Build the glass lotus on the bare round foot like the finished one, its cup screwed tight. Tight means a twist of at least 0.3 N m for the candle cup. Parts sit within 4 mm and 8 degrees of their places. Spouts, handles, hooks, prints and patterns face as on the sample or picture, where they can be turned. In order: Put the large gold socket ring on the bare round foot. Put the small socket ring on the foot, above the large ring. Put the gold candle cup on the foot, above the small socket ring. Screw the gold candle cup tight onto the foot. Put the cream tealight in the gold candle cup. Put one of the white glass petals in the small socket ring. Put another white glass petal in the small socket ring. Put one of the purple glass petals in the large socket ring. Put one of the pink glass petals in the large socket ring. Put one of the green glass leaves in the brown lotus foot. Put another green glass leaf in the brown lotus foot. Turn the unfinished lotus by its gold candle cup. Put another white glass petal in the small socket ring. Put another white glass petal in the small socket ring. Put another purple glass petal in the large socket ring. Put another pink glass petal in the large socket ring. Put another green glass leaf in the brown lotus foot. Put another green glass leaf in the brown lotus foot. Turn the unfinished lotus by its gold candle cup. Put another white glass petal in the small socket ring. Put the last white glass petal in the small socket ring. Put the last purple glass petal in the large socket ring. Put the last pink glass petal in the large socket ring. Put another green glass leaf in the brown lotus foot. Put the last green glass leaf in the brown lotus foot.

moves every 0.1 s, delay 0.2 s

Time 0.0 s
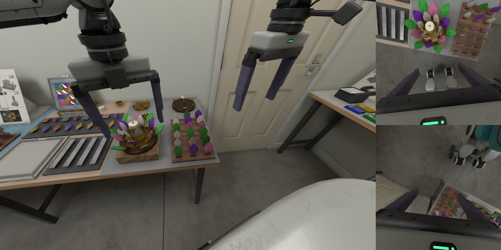C541 R549550333500600500410500456128e609497289 L463558314500600500589500545128e414501258

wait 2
R501500500500501500500
R502500501500503501500
R503499501500505502500
R504499501501506503500e506503494
R505499501501508504500e507504493
R506499502500510504500e508506494
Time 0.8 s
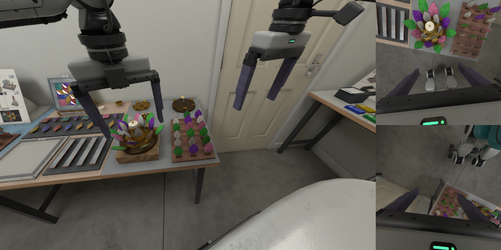C541 R550549333498600500408498461128e611498288 L463558314500600500589500545128e414501258

R507499502500511505500e509507493
R507500502500513506500e511509491
R506500502499514507500e511511492
R505501503499515508500e511513492
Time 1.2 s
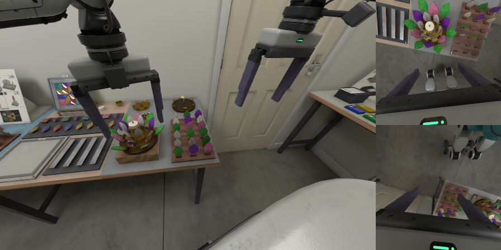C541 R553549334489599502403490478128e615502285 L463558314500600500589500545128e414501258

R505501503498516509500e512515492
R504502502498516509500e511516493
R502502502497516510500e511518494
R499503502496517511500
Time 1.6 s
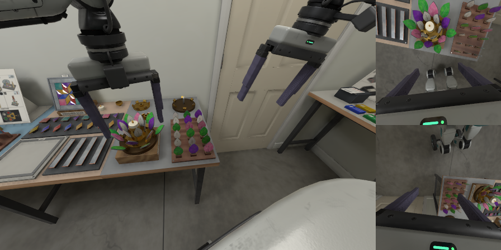C541 R555549335478598503402478499128e620508281 L463558314500600500589500545128e414501258

R496503503495517511500e509521497
R494503503494516511500
R491502503493515512500
R487502503492514512500e504524504
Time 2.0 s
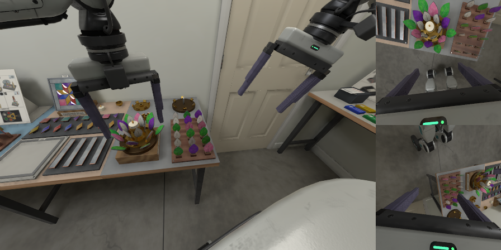C541 R554551336463593504410464525128e624518280 L463558314500600500589500545128e414502258

R483502503492514512500e501524508
R480500503491513511500e500523509
R477498502490512511500e498521512
R475498502489511510500e496519515
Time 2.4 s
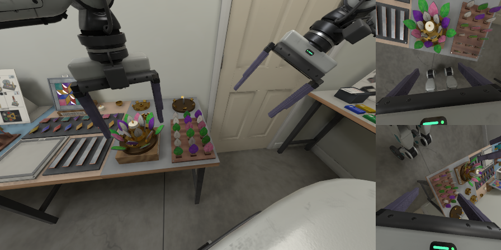C541 R548551337448585503426453548128e625528283 L463558314500600500589500545128e414501258

R475500500487510507500e493516517
R478504498485511504500
R481509497483513500500e490512518
R483512496482514496500e489506518 Le500499500
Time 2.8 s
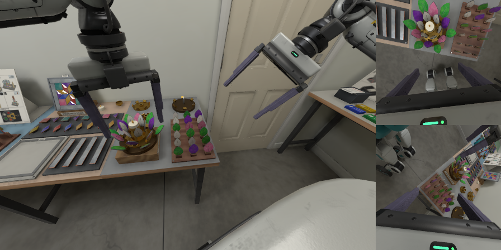C541 R538551338437578498442455568128e622535290 L463558314500600500589500545128e414501258

R485513495482514493500e488501518 Le501500500
R486512495482515490500e486497519 Le501501500
R487512495484515489500e485496519
R490510496487515488500e487492516 Le500500500
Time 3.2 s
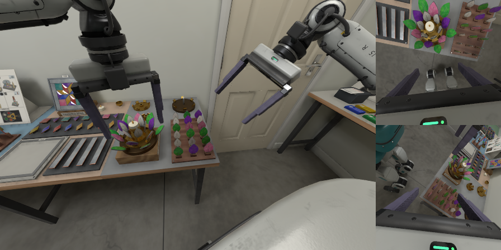C541 R531556336441580490455479587128e617537298 L463558314500600500589500545128e414501258

R492509497488516487500e487490514
R494507498490516487500e487488513
R497506499492516486500e488485511
R500504500494517486500e489484509
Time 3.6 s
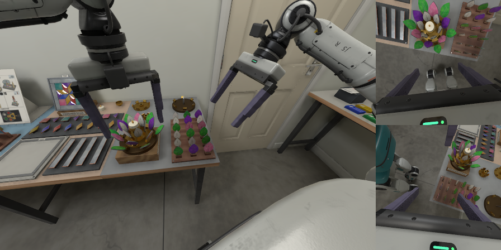C541 R526560334454588485476504597128e611532304 L463558314500600500589500545128e414501258

R502503501496517486500e490483507
R504503503498517487500e491483505
R505501504499516488500e492481503
R507500504500516488500e492481502
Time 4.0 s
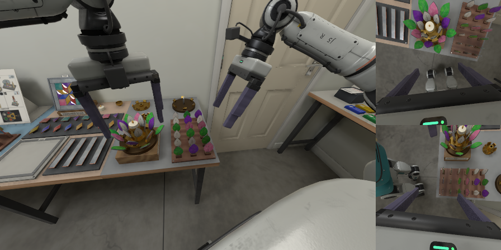C541 R527562334470595487503515599128e607525308 L463558314500600500589500545128e414501258

R509498504501516489500e493483501
R509498504501515490500e494484500
R509498505501514491500e495484499
R509497505502513492500e496486498
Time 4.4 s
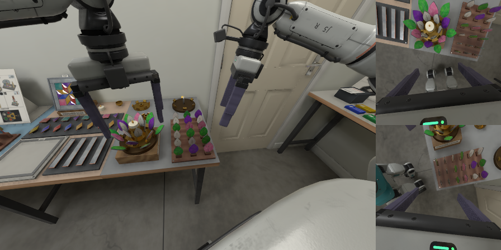C541 R530562336484598493529512595128e604517308 L463558314500600500589500545128e414501258

R509496504503511493500e496488498
R508497503502509494500e497489498
R507497503502508495500e498491498
R506498503502507496500e498493498
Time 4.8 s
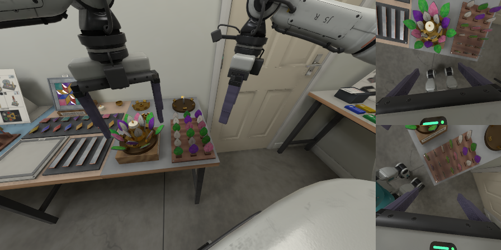C541 R534561338496600498549504587128e602512307 L463558314500600500589500545128e414501258

R504499502501505498500e499496498
R502499501500502499500
hold
hold
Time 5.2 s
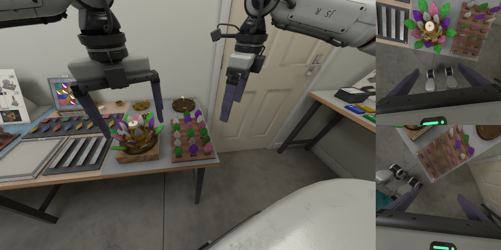C541 R536560339500600500555500583128e601509307 L463558314500600500589500545128e414501258

hold
B497500508
B491500523
L499500499 B483499541
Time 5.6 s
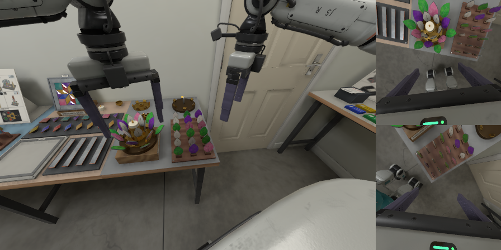C541 R536560339500600499555501583128e601509306 L463558314500600500589500545128e414501258

R499499499 B477499554
R499499499 B474499563
B474499566
R499500500 L499500500 B475498564
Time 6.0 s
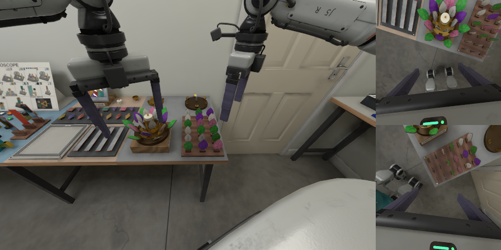C541 R536560339500600499555501583128e601509307 L463558314500600500589500545128e414501258

B477498556
B482499544
R501500501 L501500500 B489500527
R501500501 L501500501 B497500512
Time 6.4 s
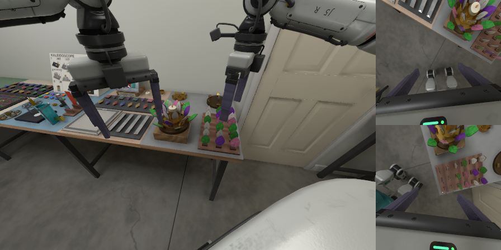C541 R536559339500600500555500583128e601509307 L463558314500600500589500545128e414501258

R502501501 B506500508
B516500517
B526501530
R497500501 B535501543
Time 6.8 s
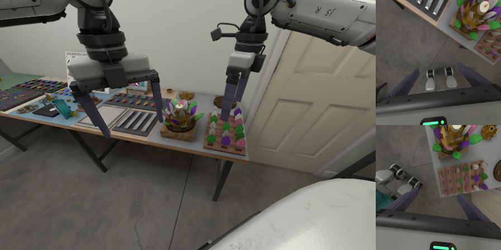C541 R536559339500600500555500583128e601510307 L463557314500600500589500545128e414501258

L498501501 B543502553
B549503562
R499501501 B555504569
B559504573
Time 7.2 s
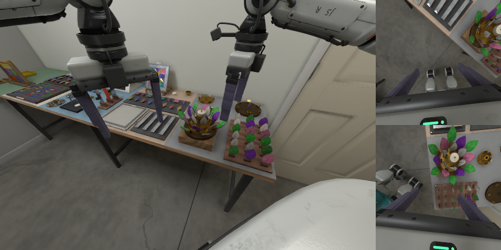C541 R536559339500600500555500584128e601509307 L463557314500600500589500545128e414501258

B561504576
R499500500 B561504577
L499500499 B560504575
B557504571
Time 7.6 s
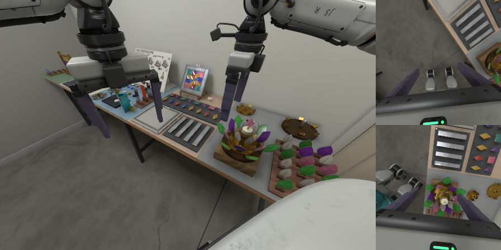C541 R536560339500600499555501584128e601509307 L463558314500600500589500545128e414501258

R500499500501500500500 B553504565
B547503558
L501499499 B539502549
R501500499 B530501538
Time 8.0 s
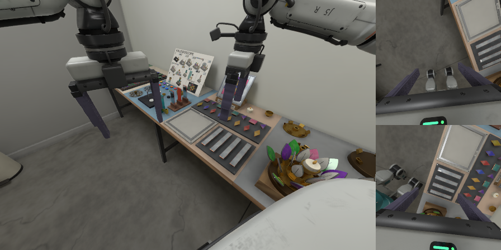C541 R536559339500600500555500583128e604509303 L463558314501600500589500545128e416501257

R502500498 L502499499 B521501526
B511500514
R502499499 B504500502
B502500493
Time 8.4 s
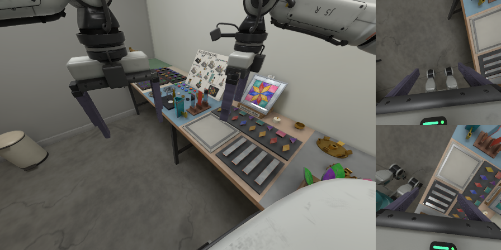C541 R536560339500600500555500584128e602509306 L463558314501600500589500545128e415501258

L501500500 B505500485
B510499477
R500501501 B514499470
L501500501 B516499463
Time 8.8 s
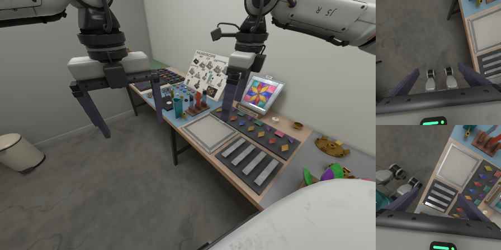C541 R536559339500600500555500584128e602509307 L463558314500600500589500545128e414501258

R501500500500501500500 B519500456
L501500500 B522499449
B524499443
B526498438
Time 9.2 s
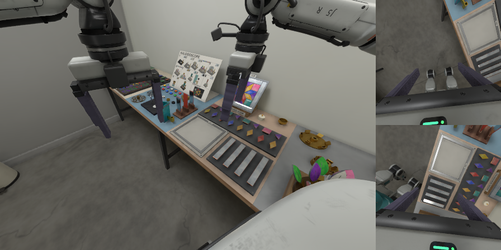C541 R536559339500600500556500583128e602510307 L463558314500600500589500545128e415501258

R501500499 B529498433
B531498429
B532498425
L501500500 B532498422
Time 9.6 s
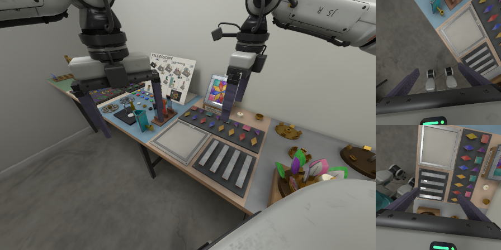C541 R536559339500600500556500583128e602510306 L463558314500600500589500545128e415501258

R501500500 B533498420
B535497418
B535497417
L500500501 B535497417
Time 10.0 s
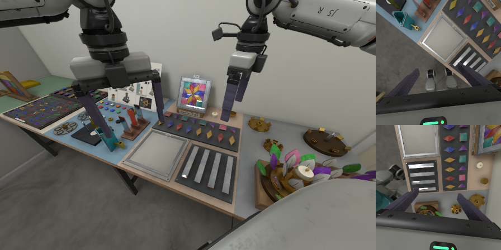C541 R537559339500600500556500583128e600510307 L464558314500600500589500545128e414501254

B535497418
B534498419
B533498421
B532498424
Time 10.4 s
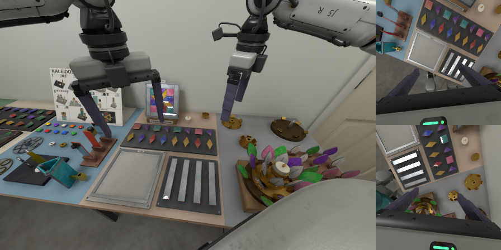C541 R537559339500600500556500583128e602510306 L463558314500600500589500545128e415501258

B531498427
B529498432
R500500500 B527498437
B524498442
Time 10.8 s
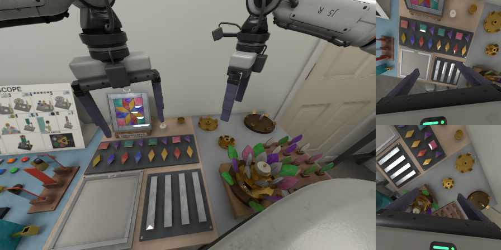C541 R537559339500600500556500583128e602510306 L463558314500600500589500545128e415501258

B522499447
B519499454
R499500500 L499500499 B517500461
B514500468
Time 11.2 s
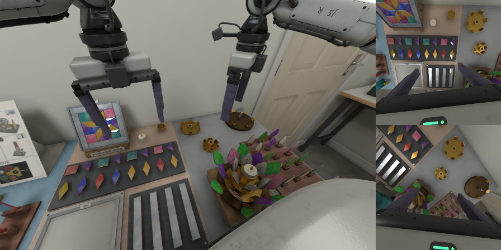C541 R537559339500600500556500583128e602510306 L463558314500600500589500545128e415501258

B510500475
B507500483
R499499499 L500499499 B504500491
hold
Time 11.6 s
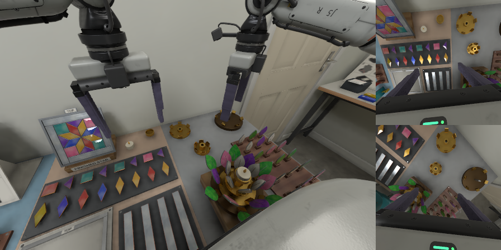C541 R536560339500600500556500583128e602510306 L463558314500600500589500545128e415501258

R499500500 L499500500
hold
hold
R495504503500500500460 L495501495
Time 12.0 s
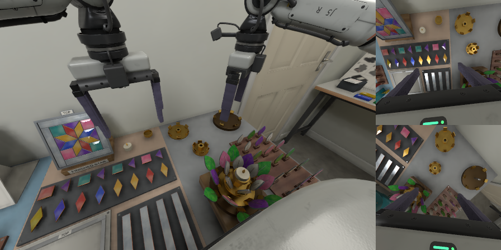C541 R536559339500600500556500583128e601509307 L463558314500600500589500545128e414501258

R489509507500501500460 L488502489
R482515511501502501460 L481503482
R476519515501503502500 L475504477
R470523519502506503460 L470504472
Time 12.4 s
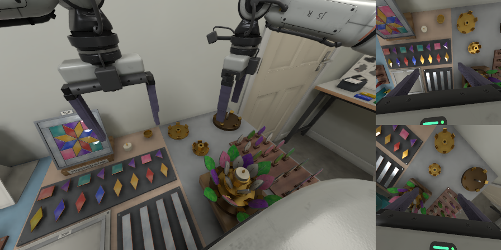C541 R532563342500600501557500582124e598509309 L458558310500600500589500545128e408501254

R466527521503507504460 L465505468
R465529522504508504462 L463506465e465504465
R465528523504508504500e474501514 L463506465e467505463
R465529523504508504500e473502513 L464506465e469508462
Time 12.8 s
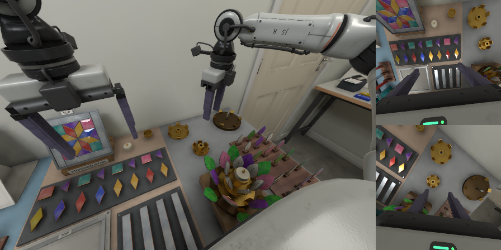C541 R518574351496600504565500576046e588510315 L444561296500600501589499545128e393503241

R465529523504509504500 L463506465e472510461
R465530523504509504500 L463506465e475512459
R466531523504508504500 L463506466e478514458
R468532522504508504500 L464506466e481515457
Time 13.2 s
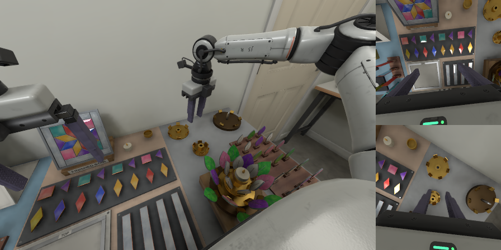C541 R502587361492599510574500567046e575512321 L428563281501600501589499545128e380508224

R470531521504507503500 L465505467
R475529518504505503500 L470505471
R481526514503504502500 L475504476
R490520509 L482503482
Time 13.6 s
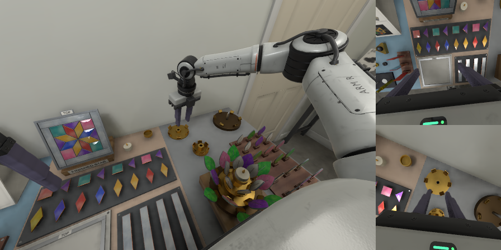C541 R490601369489598515580500560046e563518326 L413566267501600500589499545128e373515205

R495514505 L488502488
R499508502 L494501494
L498500499
hold
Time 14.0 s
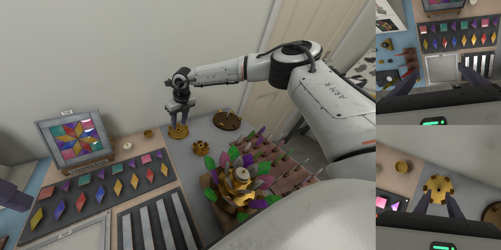C541 R487608372488598517581500558046e559522327 L407567261501600500589500545128e372519198

R500499500
hold
hold
R499506501
R499512503
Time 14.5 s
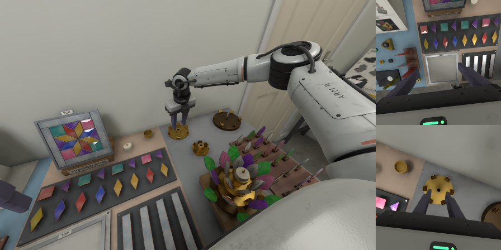C541 R487608372488598517581500558046e559521327 L407567261500600500589500545128e372518198

R499519504
R498521504
R498518503
R498512502
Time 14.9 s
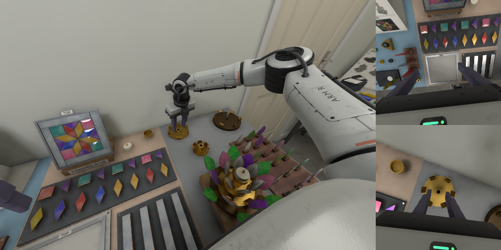C541 R486616373488598517581500558046e557525328 L407567261500600500589500545128e372518198

R499506501
hold
hold
R500500500500500501466
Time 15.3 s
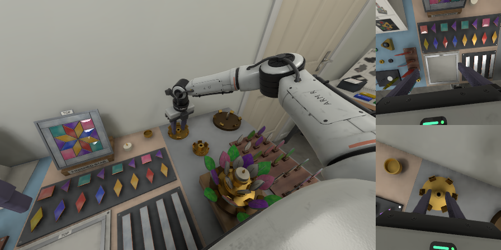C541 R486618374488598517581500558046e556527328 L407567261500600500589500545128e372518198

hold
R500500500500500500500
hold
hold
hold
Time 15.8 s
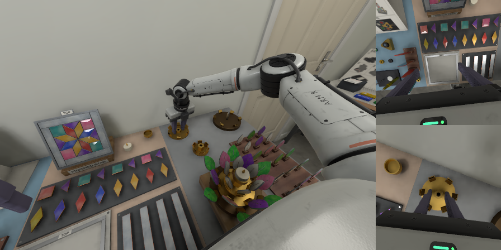C541 R486618374488598517581500558025e556527328 L407567261500600500589500545128e372518198

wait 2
R500493500
R502486501
R508479503
R517477505500501500500
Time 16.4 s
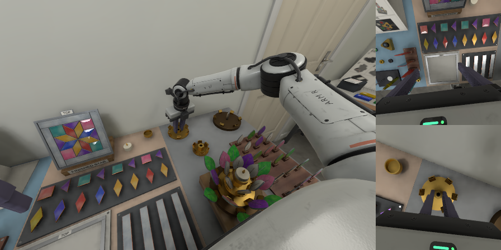C541 R486615374488598517581500558025e557526328 L407567261500600500589500545128e372518198

R528477509500502500500
R536478512500503500500
R542480513500504500500e530489493
R545482514500504500500
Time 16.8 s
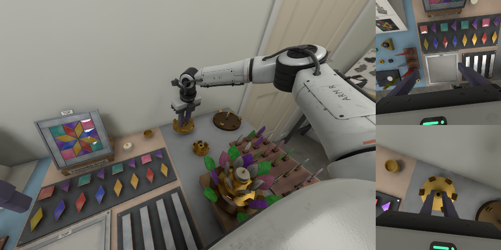C541 R497606378488598517583500556025e566522326 L407567261500600500589500545128e372518198

R547484514500505500500
R548485515500505500500
R548486515500504500500
R547487515500504500500
